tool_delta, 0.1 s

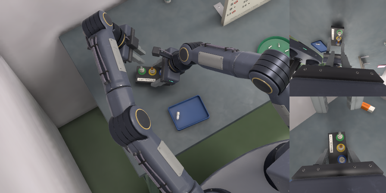R -42 1524 645, -54 84 5, 10 0 100, 60. L -87 1404 658, 50 86 -5, 8 0 100, 21. Camera 1567, -5 94 35, 100 5 0

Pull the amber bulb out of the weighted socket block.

R524500463500501500486 L499499500500500500500
